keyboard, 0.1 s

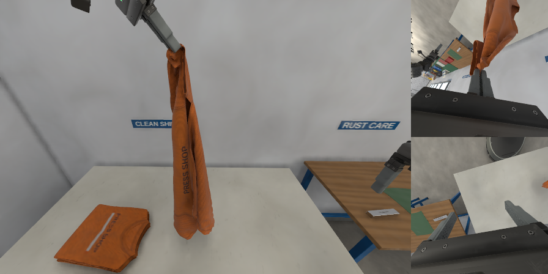R 496 293 250, 0 100 0, -100 0 3, 110. L -72 -15 380, 57 79 22, -52 14 84, 3. Base. Head 2 30. Camera 854, 0 50 87, 100 0 0

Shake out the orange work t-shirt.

L> a1 f1 k1 q1
